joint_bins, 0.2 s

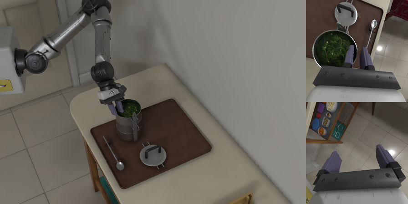R joints 78 22 -54 98 -95 89 11, 542 -8 198, 15 53 -83, 88 -46 -14, 94. L joints 23 130 -37 123 -91 38 51, 367 570 178, 52 24 -82, 43 -90 0, 20. Torso joints 169. Base. Camera 1509 548 1372, -70 11 -71, 15 99 0

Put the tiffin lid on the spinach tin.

128 128 128 128 128 128 128 255 130 132 134 126 139 135 124 53 128 128 128 128
